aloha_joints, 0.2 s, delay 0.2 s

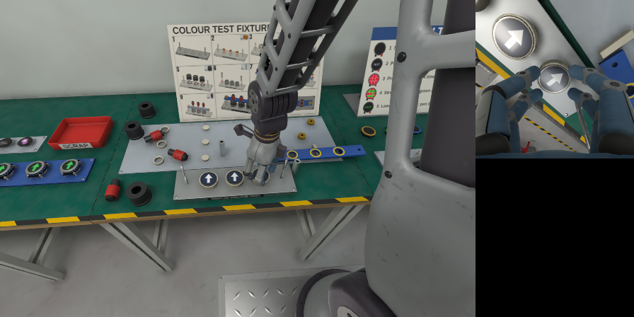R joints -15 22 137 -1 20 54, 648 94 48, 0 -1 -100, 79 -62 1, 37, tips 18 -26 146, 18 26 146, -18 27 146, -18 -26 146. Torso joints 384. Base. Head -4 51. Camera 298 185 546, 63 -4 -78, -7 -100 0
[-0.263, 0.390, 2.393, -0.018, 0.357, 0.947, 0.29, 0.018, -0.026, 0.146, 0.018, 0.026, 0.146, -0.018, 0.027, 0.146, -0.018, -0.026, 0.146, 0.384, 0.000, 0.000, 0.000, -0.066, 0.887]

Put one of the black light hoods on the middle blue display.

[-0.309, 0.273, 2.359, -0.010, 0.509, 0.947, 0.42, 0.018, -0.035, 0.146, 0.018, 0.035, 0.146, -0.018, 0.035, 0.146, -0.018, -0.035, 0.146, 0.384, 0.000, 0.000, 0.000, -0.066, 0.887]
